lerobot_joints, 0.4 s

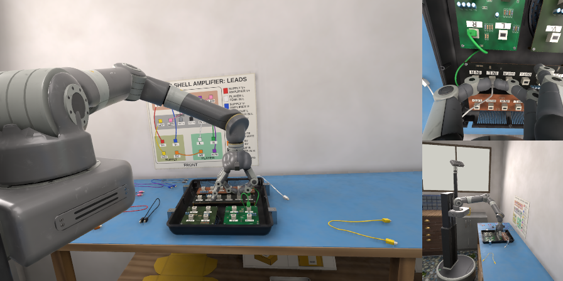R joints -33 78 -62 89 -83 -75 39, 660 -66 50, 0 1 -100, -37 93 1, 4, tips 0 -15 159, 30 95 177, 0 12 161, -30 95 176. Torso joints 891. Base. Camera -128 -424 437, 85 50 -19, 49 -87 -8
{"j1.pos": -32.7, "j2.pos": 78.3, "j3.pos": -62.0, "j4.pos": 88.7, "j5.pos": -82.6, "j6.pos": -74.6, "j7.pos": 39.4, "grip.pos": 2, "thumb_x.pos": 0.0, "thumb_y.pos": -14.7, "thumb_z.pos": 158.8, "index_x.pos": 30.3, "index_y.pos": 94.7, "index_z.pos": 176.6, "middle_x.pos": 0.0, "middle_y.pos": 12.4, "middle_z.pos": 161.0, "ring_x.pos": -30.3, "ring_y.pos": 94.8, "ring_z.pos": 176.3, "t1.pos": 891.3, "forward.pos": 0.0, "left.pos": 0.0, "turn_left.pos": 0.0}

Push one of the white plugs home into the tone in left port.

{"j1.pos": -32.7, "j2.pos": 78.2, "j3.pos": -62.1, "j4.pos": 88.8, "j5.pos": -82.6, "j6.pos": -74.6, "j7.pos": 39.3, "grip.pos": 8, "thumb_x.pos": 0.0, "thumb_y.pos": -18.7, "thumb_z.pos": 157.8, "index_x.pos": 30.3, "index_y.pos": 117.9, "index_z.pos": 162.0, "middle_x.pos": 0.0, "middle_y.pos": 17.3, "middle_z.pos": 159.9, "ring_x.pos": -30.3, "ring_y.pos": 120.8, "ring_z.pos": 159.9, "t1.pos": 891.5, "forward.pos": 0.0, "left.pos": 0.0, "turn_left.pos": 0.0}
